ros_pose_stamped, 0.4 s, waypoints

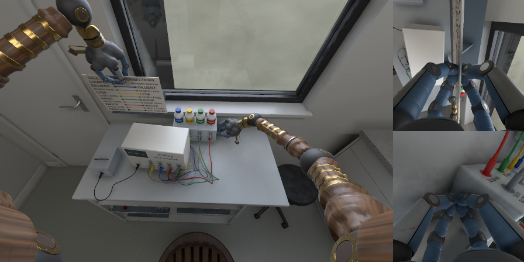R 832 -156 880, 23 68 -69, 49 53 69, 2, tips 0 -14 181, 9 -2 178, -3 7 178, -14 -3 181. L 741 341 1361, 27 -1 -96, 70 69 19, 2, tips 0 12 177, 10 0 178, 1 -10 178, -10 1 178. Base. Head 0 50. Camera 116 -1 1756, 64 0 -77, 0 -100 0
right_pose: {position: {x: 0.8316, y: -0.1562, z: 0.8799}, orientation: {x: 0.283, y: 0.876, z: 0.391, w: 0.007}}
right_gripper: {position: 0.0019}
right_thumb: {thumb_x: 0.0000, thumb_y: -0.0144, thumb_z: 0.1807}
right_index: {index_x: 0.0089, index_y: -0.0023, index_z: 0.1779}
right_middle: {middle_x: -0.0032, middle_y: 0.0070, middle_z: 0.1779}
right_ring: {ring_x: -0.0142, ring_y: -0.0034, ring_z: 0.1809}
left_pose: {position: {x: 0.7410, y: 0.3406, z: 1.3607}, orientation: {x: 0.390, y: 0.911, z: 0.050, w: 0.128}}
left_gripper: {position: 0.0025}
left_thumb: {thumb_x: 0.0000, thumb_y: 0.0119, thumb_z: 0.1774}
left_index: {index_x: 0.0102, index_y: -0.0001, index_z: 0.1776}
left_middle: {middle_x: 0.0005, middle_y: -0.0102, middle_z: 0.1777}
left_ring: {ring_x: -0.0104, ring_y: 0.0010, ring_z: 0.1780}
base: {forward: 0.0000, left: 0.0000, turn_left: 0.000}
head: {pan: 0.001, tilt: 0.874}

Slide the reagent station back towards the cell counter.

right_pose: {position: {x: 0.8294, y: -0.1461, z: 0.8781}, orientation: {x: 0.280, y: 0.876, z: 0.393, w: 0.003}}
right_gripper: {position: 0.0021}
right_thumb: {thumb_x: 0.0000, thumb_y: -0.0100, thumb_z: 0.1786}
right_index: {index_x: 0.0098, index_y: 0.0003, index_z: 0.1790}
right_middle: {middle_x: -0.0001, middle_y: 0.0099, middle_z: 0.1787}
right_ring: {ring_x: -0.0093, ring_y: 0.0003, ring_z: 0.1792}
left_pose: {position: {x: 0.7413, y: 0.3409, z: 1.3618}, orientation: {x: 0.390, y: 0.910, z: 0.051, w: 0.132}}
left_gripper: {position: 0.0000}
left_thumb: {thumb_x: 0.0060, thumb_y: -0.0112, thumb_z: 0.1605}
left_index: {index_x: -0.0308, index_y: 0.0148, index_z: 0.1386}
left_middle: {middle_x: -0.0095, middle_y: 0.0327, middle_z: 0.1367}
left_ring: {ring_x: 0.0236, ring_y: -0.0183, ring_z: 0.1500}
base: {forward: 0.0000, left: -0.0001, turn_left: 0.000}
